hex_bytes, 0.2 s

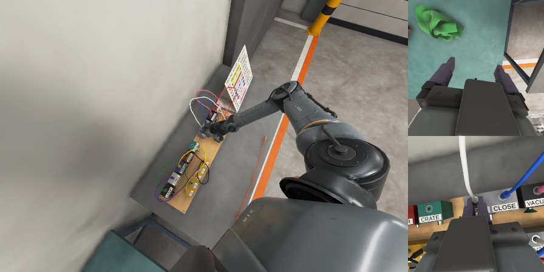R -9 879 393, -54 79 30, 48 0 88, 12. L -447 754 -495, 0 100 0, 71 0 71, 94. Base. Head -45 68. Camera 976, 0 93 37, 100 0 0

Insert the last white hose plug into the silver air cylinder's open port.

80A7F57F77F98127FDFFF800800800800800800000800800800800800
